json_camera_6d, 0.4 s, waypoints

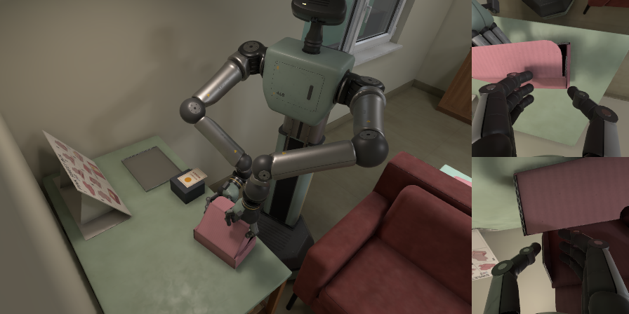R -94 227 1183, -58 74 -34, 78 38 -50, 29, tips 0 -25 145, 23 21 147, 0 22 147, -23 22 146. L 18 246 1052, -20 66 72, 66 63 -40, 56, tips 0 38 145, 23 -36 146, 0 -36 147, -23 -35 147. Base. Camera 1824, 7 -75 -65
{"right": {"position": [-0.094, 0.227, 1.183], "rotation": [0.241, 0.557, 0.794, 0.778, 0.378, -0.501], "gripper": 0.029, "thumb": [0.000, -0.025, 0.145], "index": [0.023, 0.021, 0.147], "middle": [0.000, 0.022, 0.147], "ring": [-0.023, 0.022, 0.146]}, "left": {"position": [0.018, 0.246, 1.052], "rotation": [0.724, -0.398, 0.563, 0.661, 0.634, -0.402], "gripper": 0.056, "thumb": [0.000, 0.038, 0.145], "index": [0.023, -0.036, 0.146], "middle": [0.000, -0.036, 0.147], "ring": [-0.023, -0.035, 0.147]}, "base": [0.000, 0.000, 0.000]}

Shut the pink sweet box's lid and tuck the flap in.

{"right": {"position": [-0.093, 0.225, 1.184], "rotation": [0.240, 0.557, 0.795, 0.778, 0.379, -0.501], "gripper": 0.028, "thumb": [0.000, -0.023, 0.145], "index": [0.023, 0.022, 0.146], "middle": [0.000, 0.021, 0.147], "ring": [-0.023, 0.021, 0.147]}, "left": {"position": [0.018, 0.247, 1.052], "rotation": [0.724, -0.397, 0.564, 0.661, 0.633, -0.403], "gripper": 0.056, "thumb": [0.000, 0.038, 0.145], "index": [0.023, -0.036, 0.147], "middle": [0.000, -0.036, 0.147], "ring": [-0.023, -0.036, 0.147]}, "base": [0.000, 0.000, 0.000]}
